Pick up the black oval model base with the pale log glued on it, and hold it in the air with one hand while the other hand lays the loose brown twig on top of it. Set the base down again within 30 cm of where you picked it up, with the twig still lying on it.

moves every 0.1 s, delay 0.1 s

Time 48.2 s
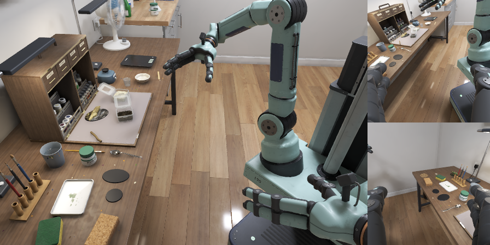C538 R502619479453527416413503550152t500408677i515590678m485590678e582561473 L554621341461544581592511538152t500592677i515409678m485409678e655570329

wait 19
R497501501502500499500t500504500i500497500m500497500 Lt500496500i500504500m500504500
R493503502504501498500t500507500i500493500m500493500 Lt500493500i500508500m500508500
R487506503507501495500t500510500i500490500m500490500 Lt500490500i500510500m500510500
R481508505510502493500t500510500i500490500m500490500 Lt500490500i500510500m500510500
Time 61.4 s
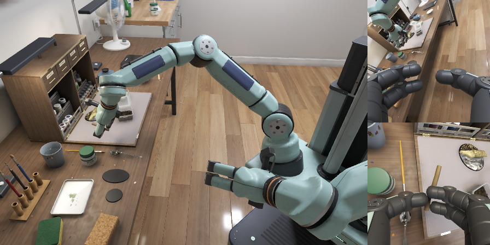C538 R416672461463588529518476596000t500487659i515505658m485513661e517598486 L519633366453551573586547523023t500524659i515478660m485478660e635572333

R511496493499482500500 L470511522493502509500
R512495494498482500500e517490517 L470509523493501509500
R512496493498481499500 L470510522494501508500
R510497493499481499500 L470511522494502508500
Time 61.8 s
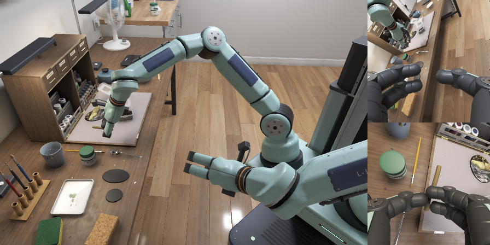C538 R420671458457589516491478597000t500487659i515504658m485513661e524593492 L506638376450552569580558515024t500524659i515478660m485478660e625575335

R510497493499482500500 L470511522494502509500e478507510
R510498493499482500500 L470510522493501509500
R510498494499481500500 L470510523493501509500
R510499493499481499500 L470510522494501509500
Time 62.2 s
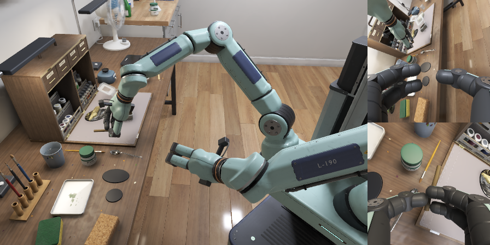C538 R425670454454589504464478591000t500487659i515504658m485513661e531590497 L493643386446552566573568506024t500524659i515478660m485478660e615578339

R509499493498481499500e509502515 L470510522494502508500
R509499493498481500500e507504516 L469511522493502508500
R509500494499481500500e506505516 L469511522493501509500
R509499492499481499500 L470510522494501509500
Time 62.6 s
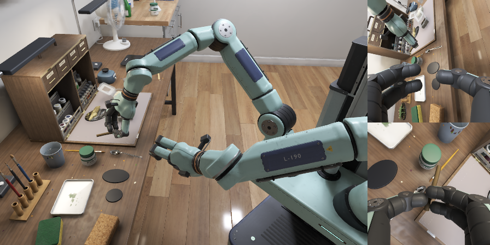C538 R429669450456589488438479575000t500487659i515504658m485513661e534591503 L479648396441551563563578496024t500524659i515478660m485478660e605584344

R508500492499482499500 L470510522494502509500
R508500493499482500500 L470511523494502508500
R508500493499481500500 L470512522494501508500
R508500493499481499500 L471512521494501508500
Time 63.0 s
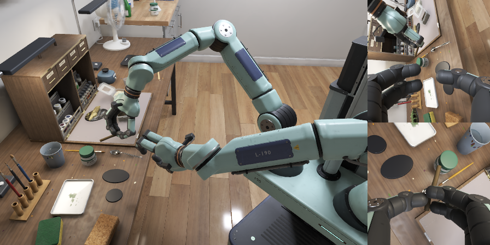C538 R432669447461589477421480559000t500487659i515504658m485513661e535594509 L467652405438550560555583488024t500524659i515478660m485478660e594591349

R507501493499481499500e494517515 L471513522495501507500
R508501492499481500500e494518515 L472514521496501505500
R508501492499481500500 L474514519497501504500
R508500492499481499500 L477514517499500503500
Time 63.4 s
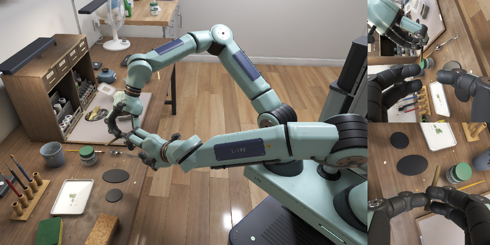C538 R436670444469589466408481535000t500487659i515504658m485513661e533601514 L455658414436549559548586481024t500524659i515478660m485478660e584600357

R508500492499481499500 L479514515
R507500492499482500500 L482513515500500501500
R507501492499482500500 L484512513
R507501493499484500500 L486510510
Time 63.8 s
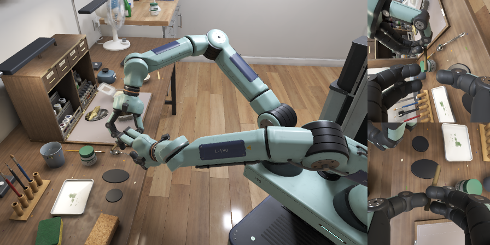C538 R439670440480588458402482509000t500487659i515504658m485513661e529606516 L447664420435549559547586480024t500524659i515478660m485478660e577609363

R506500494499487500500 L488508509500499501500
R504500496500490500500e492510500 L491507507
R502499497500494499500t500503499i500501501e494507500 L493506505
R501500498500497499500t500502499i500502501m500495497 L494504504
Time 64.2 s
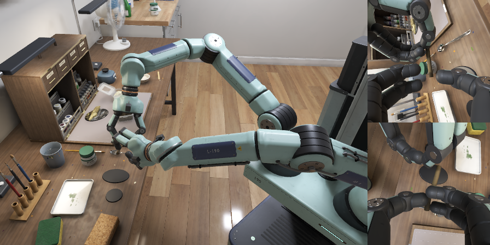C538 R441670438487588455402482494000t500487659i515505659m485513661e526610516 L443667423435548558547586481024t500524659i515478660m485478660e574615367

L496501503
L499501501
hold
L500500500
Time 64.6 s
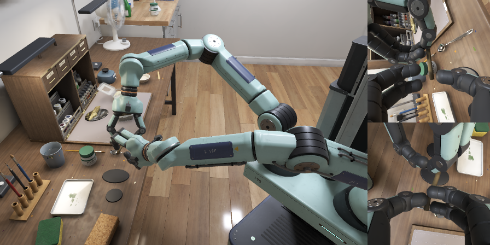C538 R441670438488588455402482493000t500487659i515506659m485513660e526610516 L442668424434548558546587481024t500524659i515478660m485478660e573616368

hold
Lt500499500
L500500501
L499501501501501500500t500497499i500501500m500501500
L498503503503502501500t500498500
L497504504504503501500t500499500
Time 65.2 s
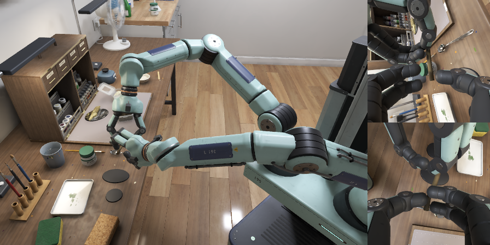C538 R441670438487588455402482493000t500487659i515506659m485513660e526610516 L441668425435547560546587482021t500522658i515478660m485478660e572618367

L497504505504503501500t500498499i500502499m500502499
L496504504503502501500t500496498i500503499m500503499
L496504503502501501500t500501500i500500501m500500501
L496504503501501501500t500500501i500501500m500501500
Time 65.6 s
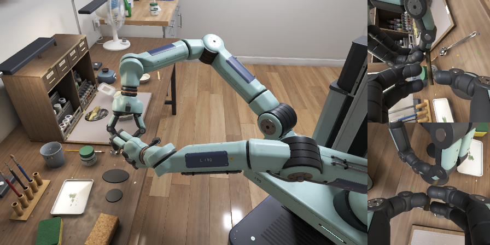C538 R441670438487588455402482493000t500487659i515506659m485513660e526610516 L440670427436543564544588484018t500520657i515480660m485480660e570623367

L497503502t500502502i500500501m500500501
L498501501t500501501
hold
hold
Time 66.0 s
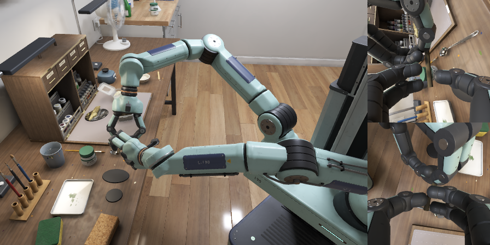C538 R441670438487588455402482493000t500487659i515506659m485513660e526610516 L439671427437543564544589484015t500519658i515481660m485481660e569625367

L500500500t500498500i500502500m500502500
Lt500499500i500501500m500501500
Lt500497499i500502499m500502499
Lt500498500i500502500m500502500
Lt500499499
Lt500500501
Lt500499500
Lt500497499i500502499m500502499
Lt500497500i500503500m500503500
Lt500496500i500505500m500505500
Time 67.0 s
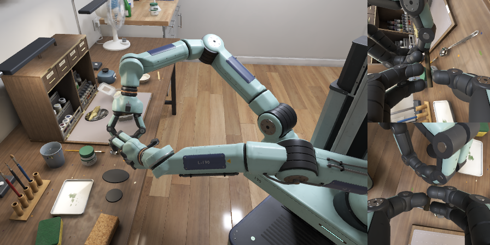C538 R441670438487588455402482493000t500487659i515506659m485513660e526610516 L439671427437543564544589484009t500516658i515485660m485485660e569625367

Lt500496501
Lt500496500i500505500m500505500
Lt500496500i500505500m500505500
Lt500501500i500505500m500500499
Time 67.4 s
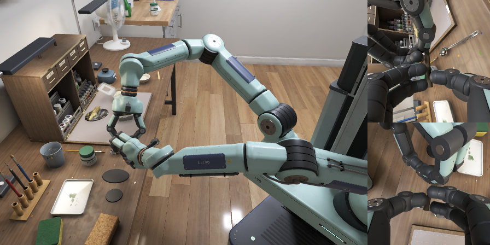C538 R441670438487588455402482493000t500487659i515506659m485513660e526610516 L439671427437543564544589484002t500513659i515490660m485488661e569625367

Lt500499499i500500499m500501499
Lt500497497i500500499m500502498
Lt500495497i500501499m500504499
Lm500504498
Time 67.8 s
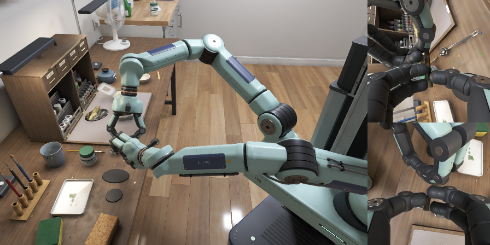C538 R441670438487588455402482493000t500487659i515506659m485513660e526610516 L439671427437543564544589484001t500513658i515491659m485488660e569625367

Li500502499m500505498
hold
Lt500495497
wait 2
Rt500502499m500497499
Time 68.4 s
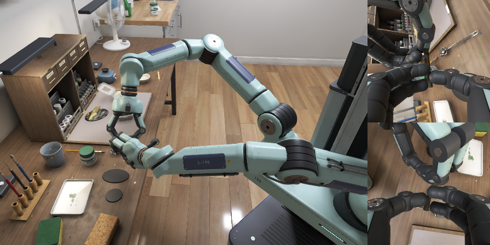C538 R441670438487588455402482493000t500487659i515506659m485513660e526610516 L439671427437543564544589484000t500513658i515493658m485488660e569625367

Rt500501500m500499500
Rt500499500m500501500
Ri500501500
Rt500498500i500502500m500501500
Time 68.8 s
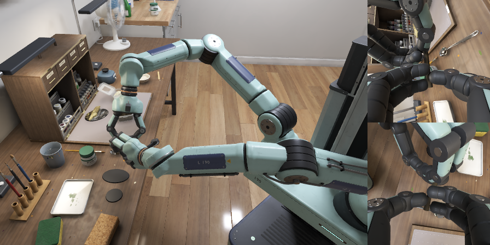C538 R441670438488588455402482493002t500486659i515506659m485514660e526610516 L439671427437543564544589484000t500512658i515493658m485488660e569625367

Rt500498500i500502500m500502500
Rt500496500i500505500m500504500
Rt500493500i500512501m500508500
Rt500495500i500515501
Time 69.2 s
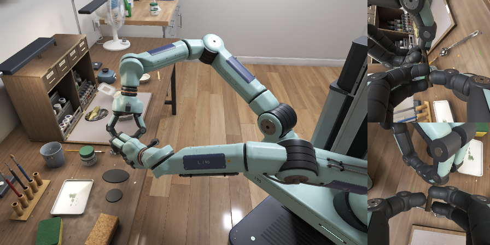C538 R441670438488588455402482493010t500482659i515511659m485518661e526610516 L439671427437543564544589484000t500512658i515493658m485488660e569625367

Ri500514501
Ri500510501m500501500 Lt500497499
Ri500503501m500498500 Lt500499500i500499501m500503499
Ri500497500
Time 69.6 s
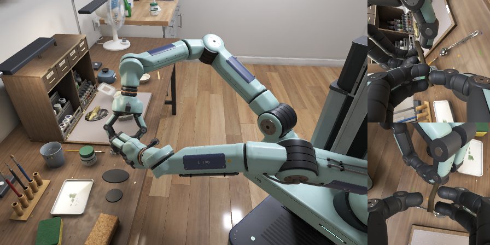C538 R441670438488588455402482493022t500479659i515525660m485522661e526610516 L439671427437543564544589484000t500512658i515493658m485489660e569625367

Ri500495500 Lt500499499
hold
R501497502i500497500 Lt500498499
R501495505t500497500i500501500m500502500 Lm500503498
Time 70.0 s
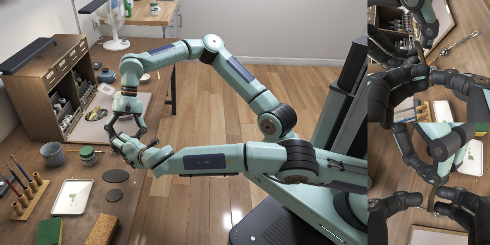C538 R442669439487588455402482493019t500479659i515521660m485520661e526610516 L439671427437543564544589484000t500512659i515493659m485489660e569625367

R501491510t500494500i500505500m500506500 Lt500497498
R501488516500501500500t500492500i500508500m500508500 Li500501500m500504498
R499488523500504500500
R496489527500507500500
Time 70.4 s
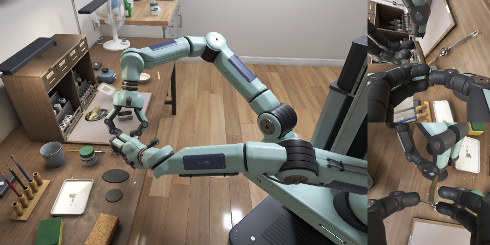C538 R441665447485588455402482497034t500471659i515528660m485527661e530608518 L439671427437543564544589484000t500512659i515493659m485489660e569625367

R494490529500508500500i500501500
R494490528500507500500e510498506
R495492524500506500500
R495494520500506500500
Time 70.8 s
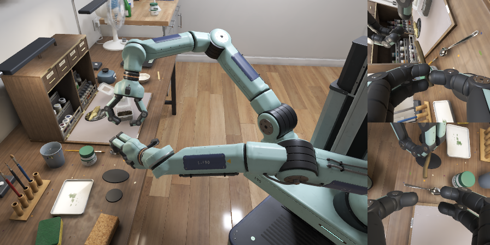C538 R439661458481588457402482507035t500470659i515528660m485528661e534606520 L439671427437543564544589484000t500512659i515494659m485489660e569626367

R497495513500504500500
R499497508500502500500
hold
hold
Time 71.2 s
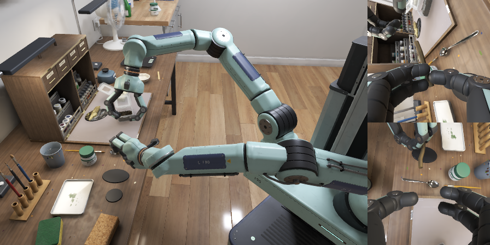C538 R438660461480588457402482510035t500470659i515528660m485528661e535605521 L439671427437543564544589484000t500512659i515494659m485489660e569626367

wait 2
Rt500492508i500509508m500509508
Rt500472518i500529517m500529517
Rt500451518i500543518m500544518
Rt500451509i500547509m500547509
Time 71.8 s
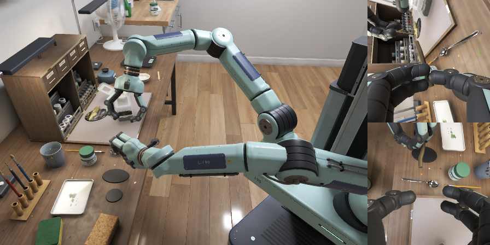C538 R438660461480588457402482510071t500453673i515547674m485546674e535605521 L439671427437543564544589484000t500512659i515494659m485489660e569626367

Rt500470501
Rt500483497i500517499m500517498
Rt500493498i500509498m500509498
Ri500505499
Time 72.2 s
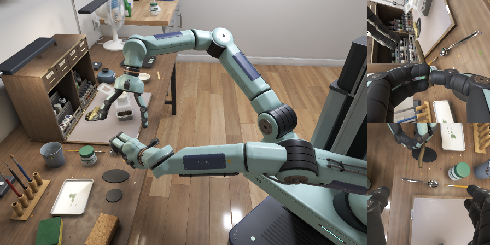C538 R438660461480588457402482510152t500410677i515587679m485586679e535605521 L439671427437543564544589484000t500512659i515494659m485489660e569626367

R499500500t500502500i500499500m500499500
R498500502500501500500t500506500i500494500m500493500
R497500504t500509500i500490500m500490500
R496500507499503500500t500510500i500490500m500490500
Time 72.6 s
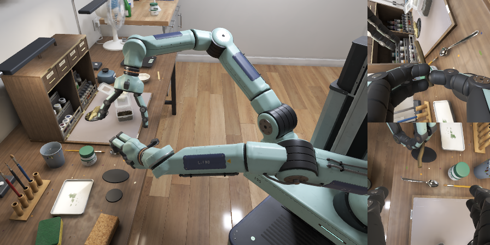C538 R437660462479588457402482511145t500415677i515583679m485582679e535605521 L439671427437543564544589484000t500512659i515494659m485489660e569626367

R493501511498504501500t500510500i500490500m500490500
R490501515497505501500t500508500i500490500m500490500
R488501518497506501500t500506499i500490499m500489499
R485502521497508501500t500506499i500490499m500489499e499510508
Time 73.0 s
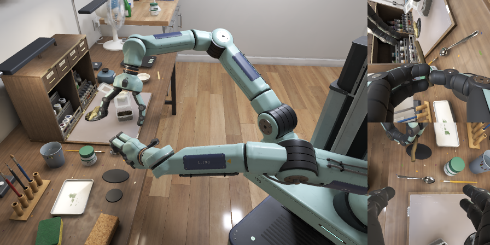C538 R433661468475586456403482518121t500426677i515570678m485569678e536607523 L439671427437543564544589484000t500512659i515494659m485489660e569626367

R484502524496509501500t500506500i500489500m500489500
R483502525496509502500t500507500i500489500m500489500
R483502524496508502500t500508500i500489500m500489500
R484502524496508501500t500509500i500489500m500489500
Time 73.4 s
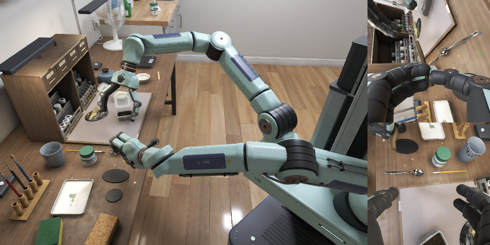C538 R427661477469584455406481530103t500433677i515559678m485558678e535612526 L439671427437543564544589484000t500512659i515494659m485489660e569625367

R483502524496509501500t500509500i500489500m500489500
R483502524496509502500t500509500i500489500m500490500
R483501524496509502500t500509500i500495500m500495500e498513506
R484502525496509502500t500509500i500495500m500496500
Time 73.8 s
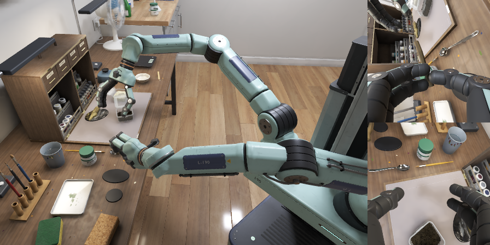C538 R419662487462580454411482543079t500444677i515546678m485545678e534616528 L439671427437543564544589484000t500512659i515494659m485489660e569626367

R483502524496509502500t500509500
R483502524496509501500t500501500i500498500
R483502524496508501500t500503500i500496500m500496500
R483502524496508502500t500502500i500499500m500499500
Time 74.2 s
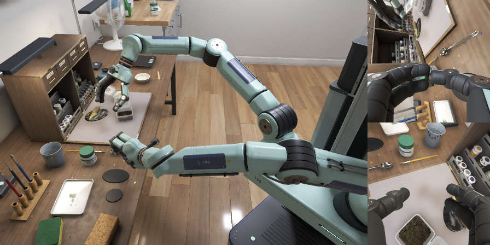C538 R411663499454576454419484556069t500451677i515542678m485542678e531621528 L439671427437543564544589484000t500512659i515494659m485489660e569626367

R484502524496509502500t500501500
R484502523496509502500t500505500i500498500m500498500
R483502523497509502500t500503500i500501500m500501500
R482505523497508501500e489515497
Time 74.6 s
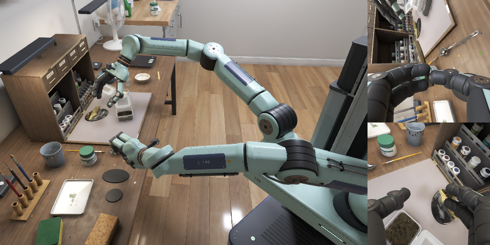C538 R404664508447573456426486565064t500455677i515541678m485541678e528625528 L439671427437543564544589484000t500512659i515494659m485489660e569626367

R481508520497507501500e486518496
R481512516497506501500
R483514512498505501500
R486515508
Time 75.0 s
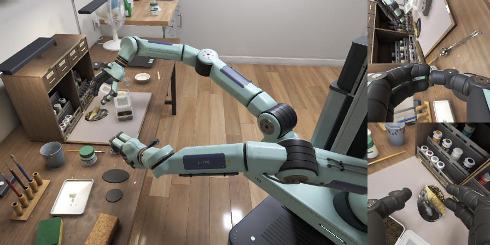C538 R396669516442570458433489573064t500456677i515542678m485542678e522633526 L439671427436543564544589484000t500512659i515494659m485489660e569625367

R487515504
R489515502
R490514501
R492512501
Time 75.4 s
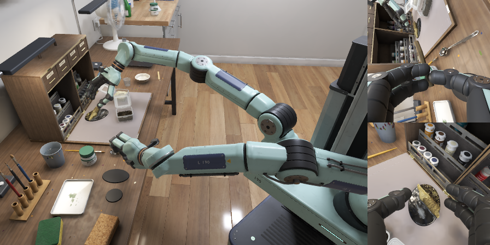C538 R391675518442570458433489574064t500456677i515542678m485542678e516638521 L439671427436543564544589484000t500512659i515494659m485489660e569625367

R493509500500501500500
R495507500
R496505501
R498503500
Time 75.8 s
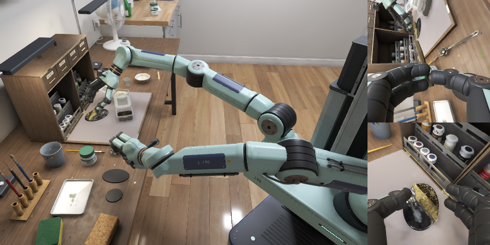C538 R388679518442570458434489574064t500456677i515542678m485542678e513641518 L439671427437543564544589484000t500512659i515494659m485489660e569625367

R498502499
R499501500
hold
hold
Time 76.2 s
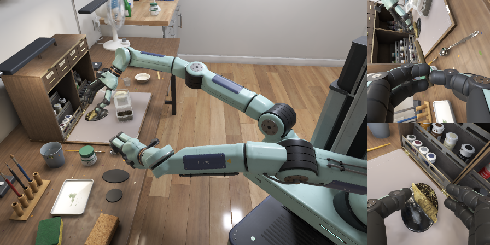C538 R388680518441570459434489574064t500456677i515542678m485542678e512641518 L439671427437543564544589484000t500512659i515494659m485489660e569625367

hold
R501502500t500501500i500499500m500499500
R501504499
R502507499
R502509498500500501500 Lt500498499i500501499
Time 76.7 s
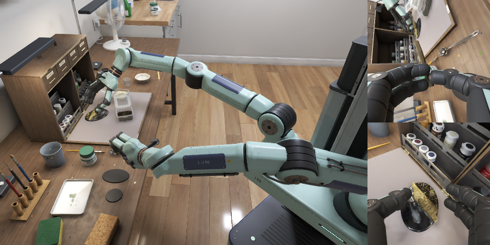C538 R388681518441570459434489574063t500456677i515542678m485542678e513642519 L439671427437543564544589484000t500512659i515494659m485489660e569625367

R502511499
R501511500 Li500499501
R500508499 Lm500503499
R500505500t500502500i500498500m500498500 Li500498501
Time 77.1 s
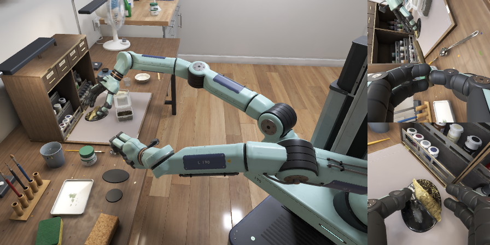C538 R388686517441569459434488574063t500456677i515541678m485541678e515644522 L439671427437543564544589484000t500512659i515494659m485489660e569625367

R501502500t500505500i500495500m500495500 Li500499500
R501501500501500500500t500505500
R500500500501499501500t500505500i500495500m500495500 Li500501500m500504498
R500499500501499501500t500505500i500495500m500495500 Li500499500m500503498
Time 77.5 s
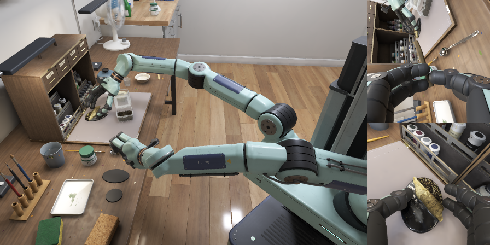C538 R389687517441569459434488574054t500461677i515537678m485537678e516644523 L439671427437543564544589484000t500512659i515493659m485489660e569625367

R500500499501499501500t500505500i500495500m500495500 Li500499501
R500499499501498501500t500506500i500495500m500495500
R500499500501498501500t500505500i500495500m500495500 Lm500503499
R500500500502499501500i500498500m500498500
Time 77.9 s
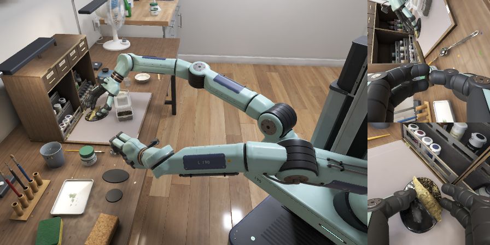C538 R389686517441569459433486572042t500467677i515532678m485532678e515644523 L439671427437543564544589484000t500512659i515493659m485489660e569625367

R501500500502499501500t500506498i500496499m500496499 Li500501500
R501499500502498501500t500506498i500496499m500495499 Lm500504498
R500500500501498501500t500503499i500498499m500497499 Li500499500m500503498
R500500499501498501500t500502500i500498500m500497500
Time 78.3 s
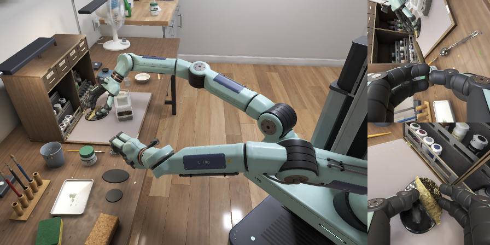C538 R389687517441569459431483570032t500473675i515527677m485528677e516644523 L439671427437543564544589484000t500512659i515493659m485489660e569625367

R500500499502501501500i500498500 Li500499500
R500499498503505501500t500502500
R501499497503508502500t500502500i500498500m500498500e516491516 Li500501500m500504498
R502500495502509502500t500502500m500497500
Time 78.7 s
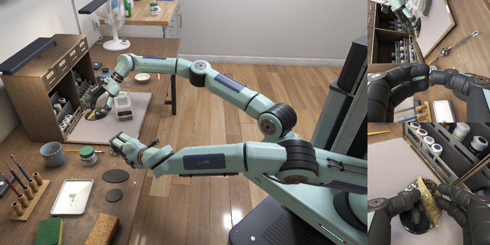C538 R389686517438570464434479572030t500474676i515526677m485527678e520641527 L439671427437543564544589484000t500512659i515492659m485489660e569625367

R501500493501511501500t500502500i500498500 Lt500497499
R501499492501512500500m500496499 Lt500498499i500499500m500503498
R501500490500512500500t500502500i500498500
R502500489500512500500t500503499i500498500
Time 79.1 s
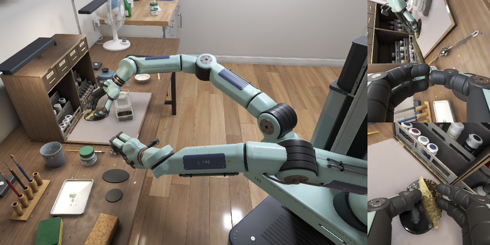C538 R389687514432569476447477582026t500475676i515524677m485525678e525634529 L439671427437543564544589484000t500512659i515493659m485489660e569626367

R501500487500512500500m500497500
R501500487500512500500i500498500
R501500486500511500500t500502500m500496500
R501500485500511500500t500502500m500496499e497477484
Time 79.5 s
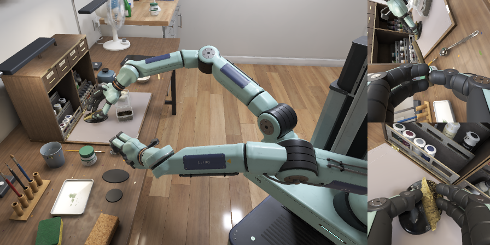C538 R389687509429569488462477590023t500477675i515522677m485524678e526622525 L439671427437543564544589484000t500512659i515492659m485489660e569626367

R500500484500511500500t500503500i500499500e495478481
R500500484499511500500i500498500m500496499
R501499483499510500500m500495499
R501500482500510499500t500503499
